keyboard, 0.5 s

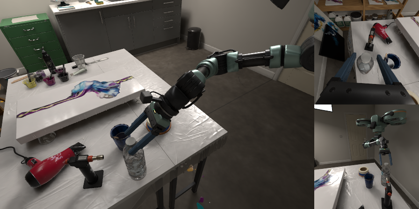R -96 411 303, -71 67 -22, -30 0 95, 64. Camera 1349, -2 66 75, 100 4 0

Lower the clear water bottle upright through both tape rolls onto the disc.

> x48
